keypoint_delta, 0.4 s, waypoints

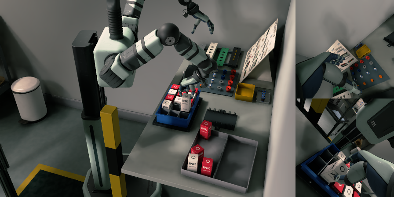R 158 928 1306, -2 100 -2, -94 -1 35, 22, tips 12 16 104, 13 62 105, 6 38 53, -9 36 47. L 265 732 1611, 0 100 0, -100 0 10, 81, tips 13 10 103, 18 -89 104, 3 -89 105, -11 -90 102. Base. Camera 1076, -2 58 81, 100 3 0

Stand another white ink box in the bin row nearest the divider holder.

R500508500486500505514501495t501518496i502483496m500500499r500500499 L500500500 B500500500
